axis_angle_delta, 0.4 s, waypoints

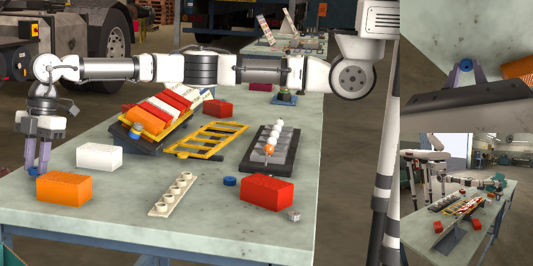R 916 272 27, 5 18 -98, -96 26 0, 29. Base. Camera 314 1334 427, 20 -95 -25, -97 -22 4

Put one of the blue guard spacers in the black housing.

position: -9.4 -10.2 6.5; rotation: -0.11 -0.03 0.99 4.0; gripper: 2.5
